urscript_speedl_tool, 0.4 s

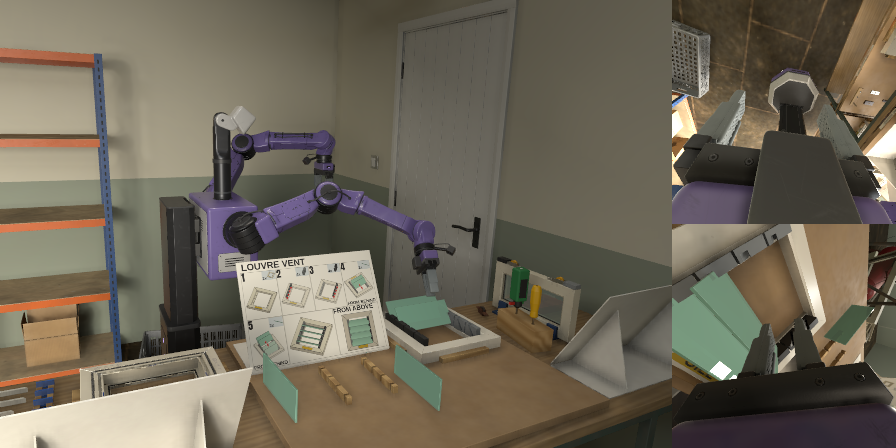R 323 551 1537, 12 78 -62, 14 -63 -76, 26. L -45 337 2147, 0 100 0, 44 0 -90, 94. Base. Camera 708, 1 22 98, 100 -3 0

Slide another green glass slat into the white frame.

speedl(in_tool([-0.067, 0.168, 0.121, 0.14, 0.05, 0.72]), a=5) # right
rq_move(183) # right
speedl(in_tool([0.000, 0.000, 0.000, 0.00, 0.00, 0.00]), a=5) # left
rq_move(0) # left
set_base([0.000, 0.000, 0.000])
